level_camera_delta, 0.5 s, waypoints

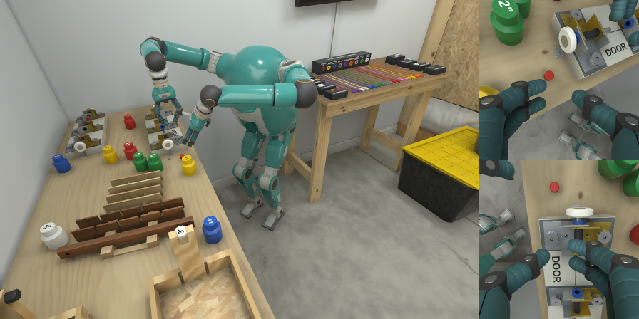R -321 440 941, 0 100 0, -92 0 -38, 20, tips 0 -19 146, 12 18 146, -12 19 147. L -236 476 852, -52 79 31, 11 -30 95, 28, tips 0 23 145, 12 -22 146, -12 -23 147. Base. Camera 1443, -4 57 82, 100 7 0

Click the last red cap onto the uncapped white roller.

R500500500t500501500i500500500m500500500 L460535513455512550501t500500500i500500500m500500500 B500500500
